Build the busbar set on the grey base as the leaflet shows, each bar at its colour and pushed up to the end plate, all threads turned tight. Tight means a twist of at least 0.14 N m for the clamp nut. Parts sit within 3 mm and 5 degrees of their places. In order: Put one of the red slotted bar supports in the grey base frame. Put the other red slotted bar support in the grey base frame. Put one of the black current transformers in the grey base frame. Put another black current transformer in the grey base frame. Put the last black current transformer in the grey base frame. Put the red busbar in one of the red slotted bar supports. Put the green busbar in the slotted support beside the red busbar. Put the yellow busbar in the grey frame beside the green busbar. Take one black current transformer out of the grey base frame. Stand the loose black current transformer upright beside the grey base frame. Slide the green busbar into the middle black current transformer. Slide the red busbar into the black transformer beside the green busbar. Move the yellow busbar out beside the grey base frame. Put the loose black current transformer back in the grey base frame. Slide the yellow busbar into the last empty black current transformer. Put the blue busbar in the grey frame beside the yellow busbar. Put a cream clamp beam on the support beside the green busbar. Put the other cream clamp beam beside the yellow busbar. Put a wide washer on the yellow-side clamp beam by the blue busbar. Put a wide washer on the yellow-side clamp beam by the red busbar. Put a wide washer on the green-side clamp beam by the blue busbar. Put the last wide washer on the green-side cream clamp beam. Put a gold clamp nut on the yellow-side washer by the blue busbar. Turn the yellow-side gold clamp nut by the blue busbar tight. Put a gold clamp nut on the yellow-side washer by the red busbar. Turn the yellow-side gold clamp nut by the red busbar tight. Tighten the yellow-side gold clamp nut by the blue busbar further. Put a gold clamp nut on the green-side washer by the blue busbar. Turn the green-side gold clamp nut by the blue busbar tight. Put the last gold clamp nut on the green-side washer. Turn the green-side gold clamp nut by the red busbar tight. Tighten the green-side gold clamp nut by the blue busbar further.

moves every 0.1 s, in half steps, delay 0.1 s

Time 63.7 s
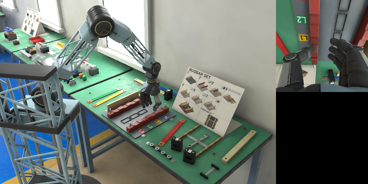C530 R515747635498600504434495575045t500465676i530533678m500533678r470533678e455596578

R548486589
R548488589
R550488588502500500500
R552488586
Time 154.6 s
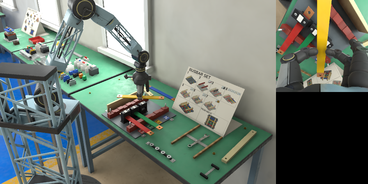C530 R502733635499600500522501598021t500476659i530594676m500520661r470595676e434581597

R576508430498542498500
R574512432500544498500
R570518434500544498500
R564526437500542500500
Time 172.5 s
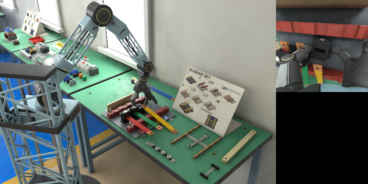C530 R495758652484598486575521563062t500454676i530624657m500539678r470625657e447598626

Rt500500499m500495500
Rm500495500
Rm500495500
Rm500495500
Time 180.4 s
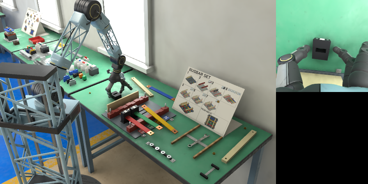C530 R451758701487599506574505567075t500449676i530623658m500547678r470623658e427593641

R487462512481506480500i500503498e438480520
R486472516475508475500e432490537
R484482516474508473500i500502498e432500549
R486490516474506473500e440510552
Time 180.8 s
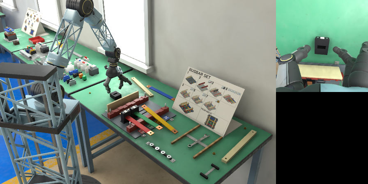C530 R449751702499600495578504563074t500450676i530624658m500547678r470624657e417590644

R490502513479506477500e454516550
R493512509484504482500
R495510505
hold
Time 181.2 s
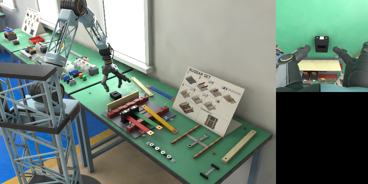C530 R447751705514597480581500559074t500450676i530625657m500547678r470624657e408593654

hold
hold
hold
R500516500
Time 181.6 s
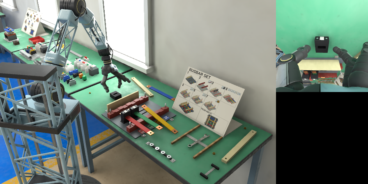C530 R447751705515597479581500559074t500450676i530625657m500547678r470624657e407593656

R500532500
R500540500500498498500
R500536500
R498534498500498500500
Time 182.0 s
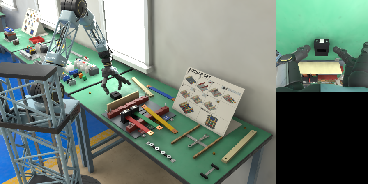C530 R447758705516596479580500560074t500450676i530625657m500547678r470624657e407597660

R500530500
R500518500500498500500
hold
hold
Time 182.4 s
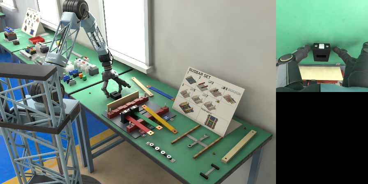C530 R447763705516596479580500560074t500450676i530625657m500547678r470624657e408600663

Rt500502500m500498500
Rt500505500m500495500
hold
Rt500505500m500495500
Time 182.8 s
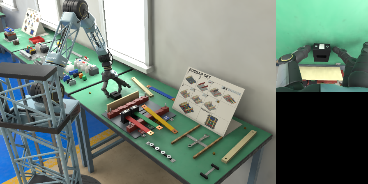C530 R447763705516596479580500561069t500452676i530625657m500545678r470624657e408599663

Rt500505500m500495500
Rt500505500m500495500
Rt500505500m500495500
Rt500505500m500495500
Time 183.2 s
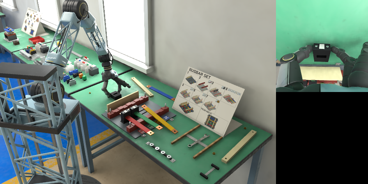C530 R447763705516596479580500561058t500457676i530625657m500539678r470624657e408599663

Rt500505500m500495500
Rt500501500m500495500
Rt500503499i500498501m500496499r500499501
Rt500505499i500493506m500493498r500494505
Ri500493506r500493506
Rt500506499i500492506m500492499r500492506
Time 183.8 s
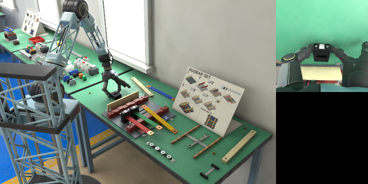C530 R447763705516596479580500561052t500460676i530622659m500536678r470623658e408599663

Ri500492506r500492506
Ri500492506r500492506
Ri500492505r500492505
R500498498502500502500i500492505r500492505
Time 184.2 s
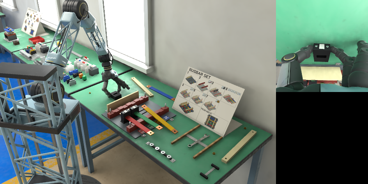C530 R447763705516596479580500561052t500460676i530611667m500536678r470612667e408599663

R503490496507500505500i500492505r500492505
R505484493511500509500i500493504r500493504
R507480491516500512500
R507480493516500512500
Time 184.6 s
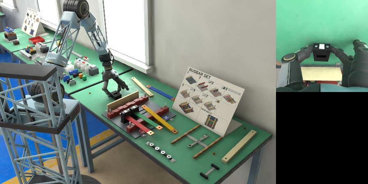C530 R447761704513598483580500561052t500460676i530603672m500536678r470603672e411597659

R509480489516500512500
R509482489516500514500
R510482487516500514500
R510484487516502512500
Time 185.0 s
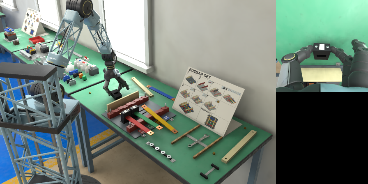C530 R449757702503600497579500561052t500461676i530601673m500536678r470601673e421592645

R511484489516502512500
R510486487516500514500
R514488484516500514500
R512490484516500512500
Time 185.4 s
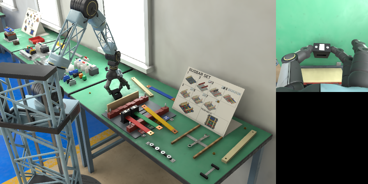C530 R451754700494599508580500561052t500461676i530601673m500536678r470601673e430590633

R510490485516500512500
R512492484516500514500
R514492482516500514500
R514494482516500514500
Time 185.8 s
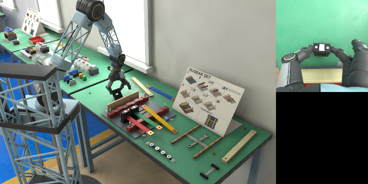C530 R453753697487597518580499561052t500461676i530601673m500536678r470601673e438590623

R514496482516500512500
R516496482516500512500
R514498482516502514500
R514498482516500514500
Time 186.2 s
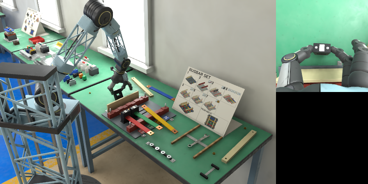C530 R456752693479593529579499561052t500461676i530601673m500536678r470601673e449594608

R514500482516500512500
R514502482516500512500
R514504482516500514500
R514504484516500512500
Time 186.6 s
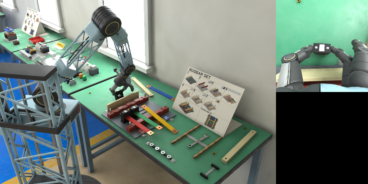C530 R459752689469586540579500561052t500461676i530601673m500536678r470601673e464604589

R510502487
R507502489502500504500
R505500493
R507500493
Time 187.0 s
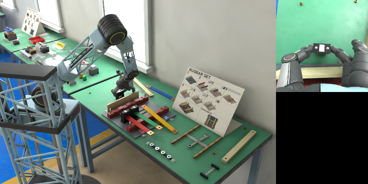C530 R461752687465582545579500561051t500461676i530601673m500536678r470601673e467607582

R503500496
hold
hold
hold
